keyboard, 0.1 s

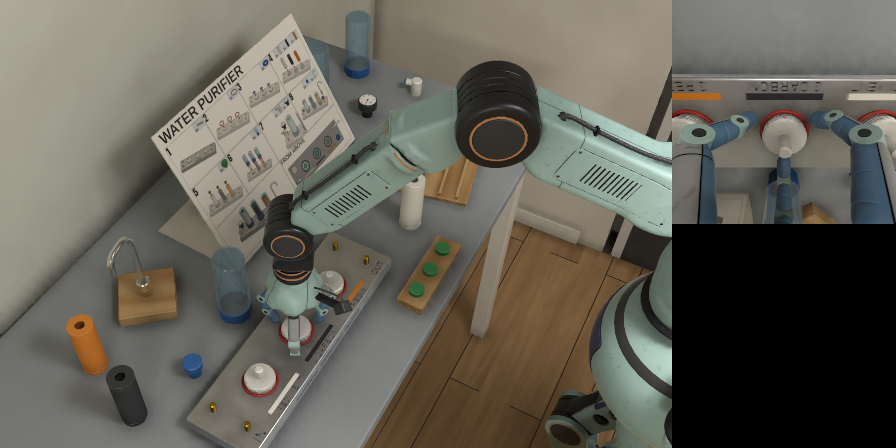R -70 1142 782, 0 100 0, -87 0 -50, 68, tips 0 -42 146, 36 21 147, -37 21 147. Base. Camera 1189, 0 75 66, 100 0 0

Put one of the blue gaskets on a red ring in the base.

> r6
